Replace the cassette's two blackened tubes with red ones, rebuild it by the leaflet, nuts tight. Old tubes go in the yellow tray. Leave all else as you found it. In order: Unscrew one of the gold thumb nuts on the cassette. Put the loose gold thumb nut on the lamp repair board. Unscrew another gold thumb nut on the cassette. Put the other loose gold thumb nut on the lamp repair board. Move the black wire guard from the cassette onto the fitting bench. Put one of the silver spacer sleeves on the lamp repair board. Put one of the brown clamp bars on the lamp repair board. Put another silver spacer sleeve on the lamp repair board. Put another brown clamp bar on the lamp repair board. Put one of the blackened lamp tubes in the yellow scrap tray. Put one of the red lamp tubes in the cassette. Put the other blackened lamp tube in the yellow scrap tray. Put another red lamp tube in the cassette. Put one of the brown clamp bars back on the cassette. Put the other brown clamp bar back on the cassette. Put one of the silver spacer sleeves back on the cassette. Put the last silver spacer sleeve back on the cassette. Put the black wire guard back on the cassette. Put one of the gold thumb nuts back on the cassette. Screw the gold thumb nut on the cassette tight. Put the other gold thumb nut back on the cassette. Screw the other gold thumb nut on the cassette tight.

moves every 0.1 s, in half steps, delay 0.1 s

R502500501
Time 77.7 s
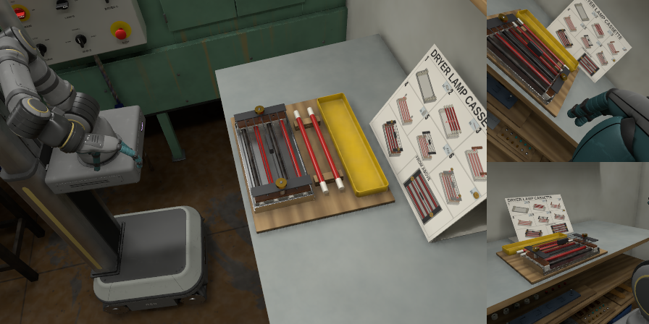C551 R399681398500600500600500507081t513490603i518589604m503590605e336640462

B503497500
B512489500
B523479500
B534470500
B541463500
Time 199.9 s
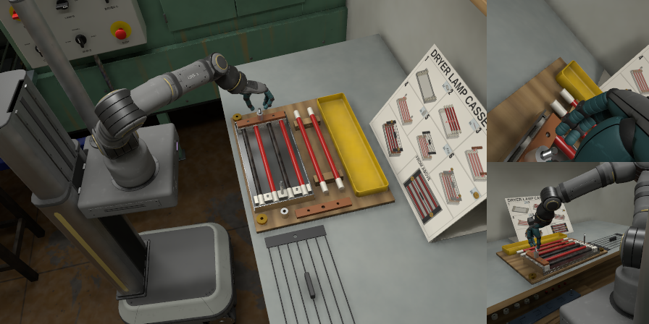C551 R478726479500600500599500517026t512520604i520559605m505559605e409654412

R501542498t500503500i500497500m500498500
R501528498t500505500i500495500m500496500
R500518500t500505500i500495500m500496500
Rt500505500i500495500m500495500
Rt500504500i500495500m500495500
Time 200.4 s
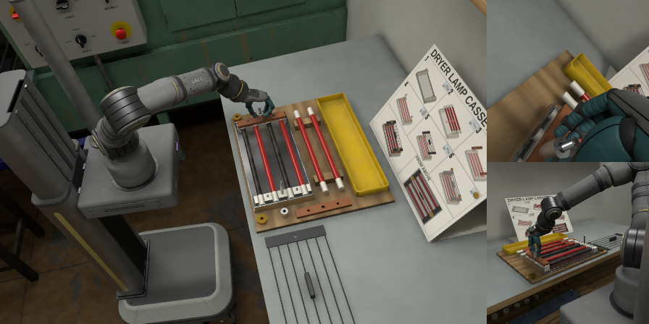C551 R478733479500600500599500517019t512524604i520555605m505556605e411654413

Rt500499500i500495500m500495500
R501500498t501501500i500499500m501500500
Rt501506498i499498499m500499499
R501496498t501512497i499497499m500498499
R501482498t501513496i499495498m500496498e497502492
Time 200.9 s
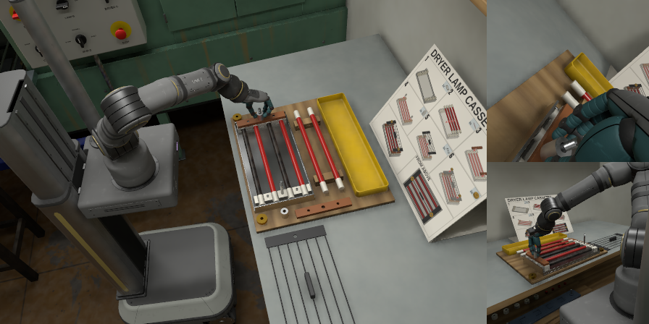C551 R478733479500600500599500517015t512524605i520551606m506552605e411654414

R500464500i499494498e493500488
R501442498t501511497m500495498e485500484
R502430501500498500500
R501428503499490502500
R498432510499480502500
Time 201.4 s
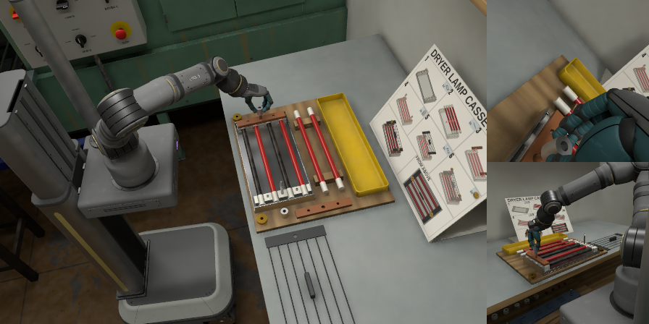C551 R478725479500600500598500518013t512526604i520552605m506552605e409654411

R488450534499464502500
R480470561500450500500
R476508575500440500500
R476544575500436500500
R483586554502434501500e561560487
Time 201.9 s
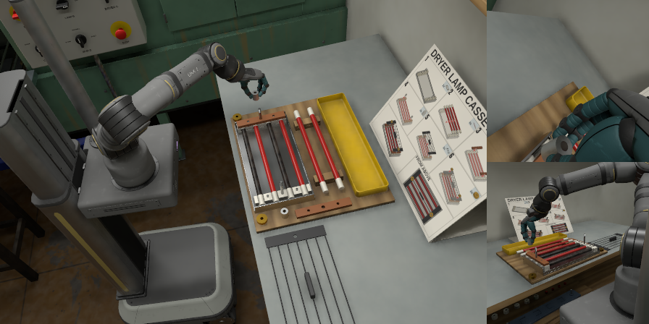C551 R475718488500600499590500544013t512526604i520552605m506552605e413659409

R488616534502434501500e563576479
R494620517502434501500e560588471
R497608507503440499500e550586473
R496582503501456498500e535566481
R498560499
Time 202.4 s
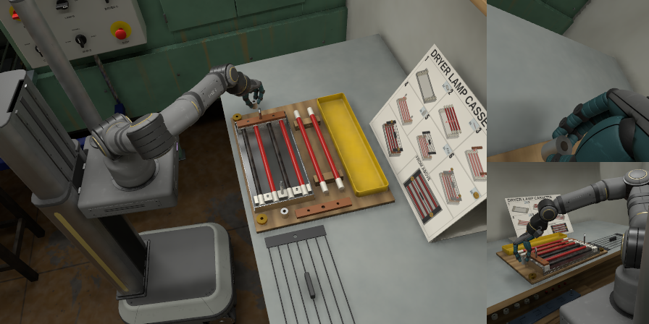C551 R474737494500600500566500575013t512526604i520552605m506552605e423671406

R498536499500490500500
hold
hold
hold
Rt501508498i499495499m499497499
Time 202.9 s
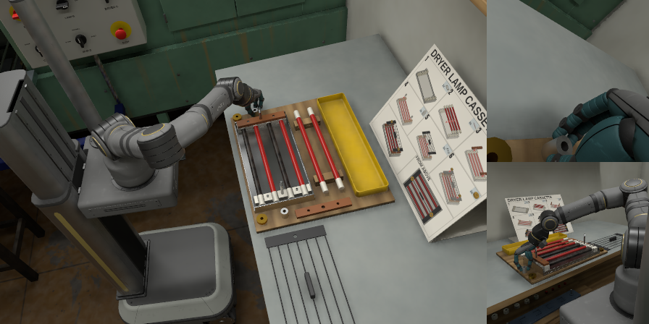C551 R473744494500600500557500582013t512526604i520552605m506552605e426676404

R503498499t500503500i500498500m500499500
R503496499t500499500i500501500m500501500
R503490499500498500500t500499500i500501500
R500468500500488500500t500498500i500502500m500502500
R501436498500474500500t500501500i500499500m500499500
R502396496500454500500t500498500i500502500m500502500e503538479
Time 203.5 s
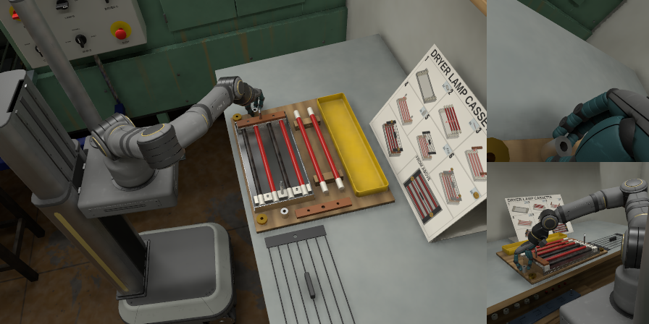C551 R473743494500600500556500583017t512524605i520553606m506554605e425676404

R503368488500438500500t500493500i500509500m500508500e512548484
R509370467502426501500
R518392444502422501500t501495500
R522438424501420503500
R525480419501422503500
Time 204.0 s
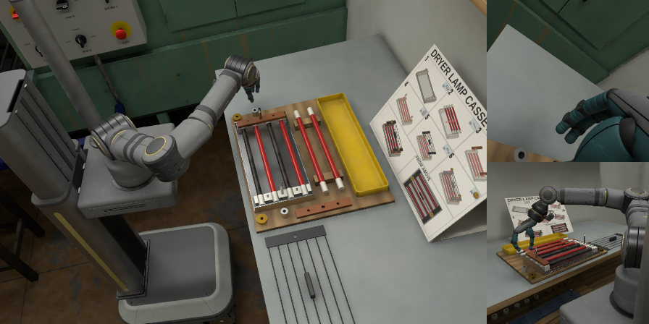C551 R475720489501600500516500599032t512518605i520562606m506561605e428686401

R519516436499440502500i500500499
R512536461500460500500e515542505
R505534485
hold
hold
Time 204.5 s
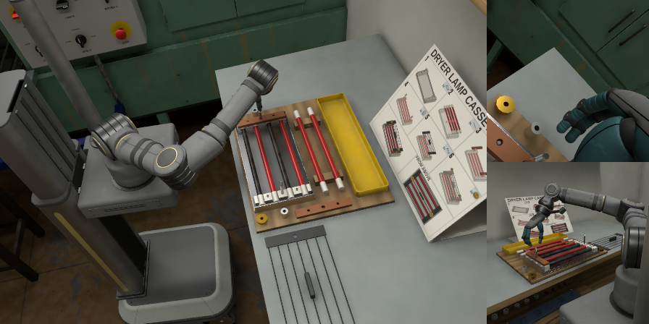C551 R478722480500600500484500599032t513517605i520562605m506562605e430693401

hold
hold
R501508498
R501518498500498500500
R502532496
R501542498
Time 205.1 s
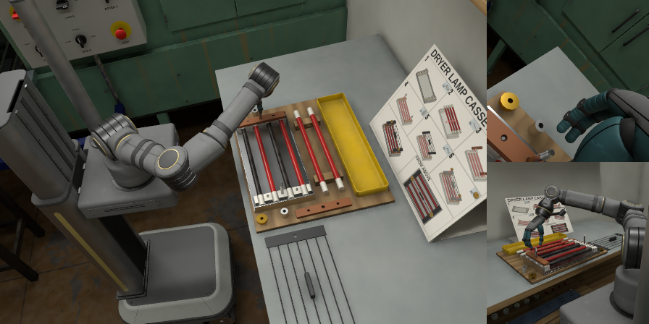C551 R478724479500600500483500599032t513517605i520562605m506562605e430694401

R501552498
R500558500
R500554500
R500544500t500504500i500498500m500497500
R500530500t500506500i500496500m500495500
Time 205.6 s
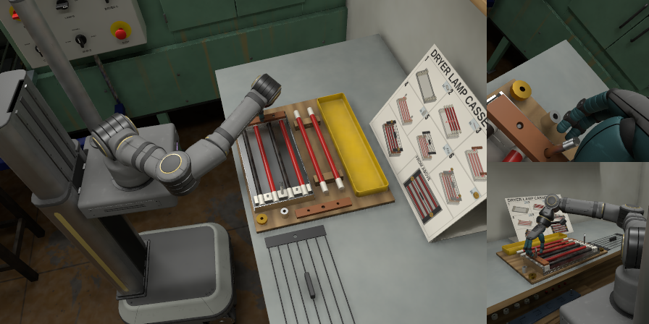C551 R478734479500600500482500598032t513517605i520562605m506562605e430698400

Rm500495500
R500508500t500505500i500496500m500495500
Rt500505500i500496501m500495500e502508501
Rt500500499m500501500
Rt500502499i499500500m500499499
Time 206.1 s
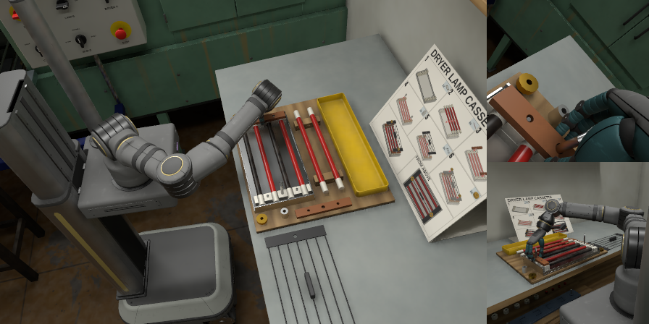C551 R478738479500600500482500598021t513523605i520557605m506556606e430700400

Rt500509498i499498499m500496499
R501496498t501515496i499495498m499492498
R501480498t502518495i499492498m499491497
R500462500
R500440500
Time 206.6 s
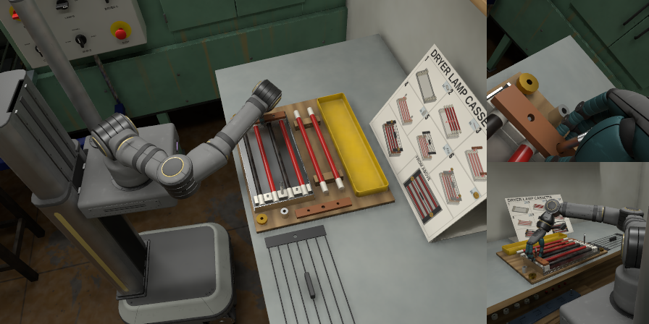C551 R478737479500600500482500598019t513525604i520556605m505556606e430699400

R500426500t501516495
R500420500
R504420502e505470513
R517432515
R535448534
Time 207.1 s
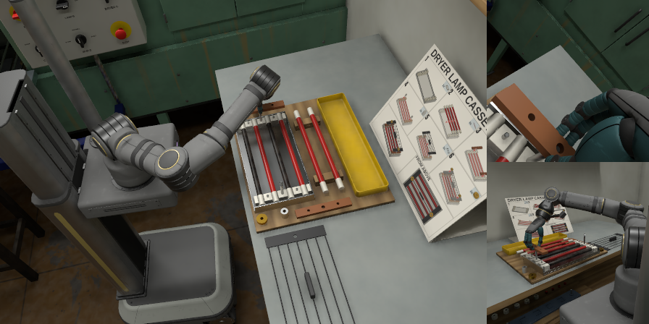C551 R479723479500600500482500598019t513525604i520556605m505556605e431693402

R563468563
R586486585
R596518592
R590550587
R568590563e536542583
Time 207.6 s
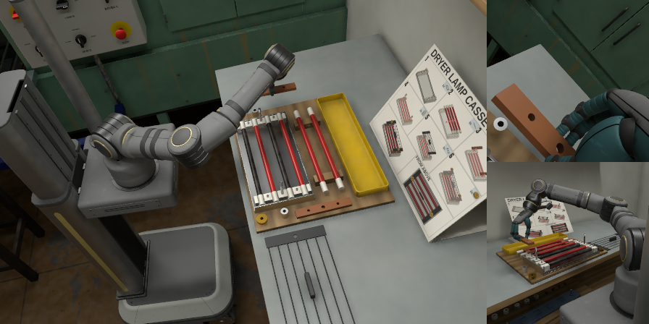C551 R490718491499600500482500598019t513525604i520556605m505556605e439690417

R543620540e524560547
R522626519
R509616509
R504588502
R500564500
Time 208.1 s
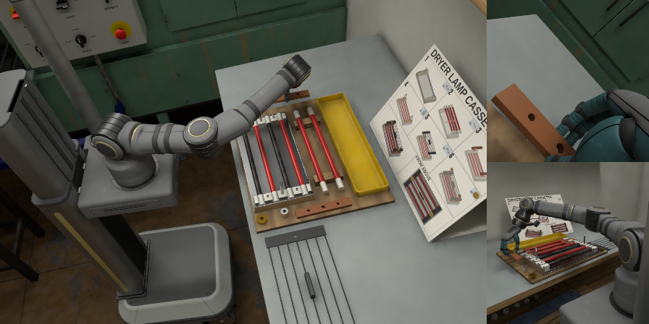C551 R499738499500600500482500598019t513525604i520556605m505556605e444700428

R498536499
R498518499
hold
hold
R501500498t500512496i500494498m500493497
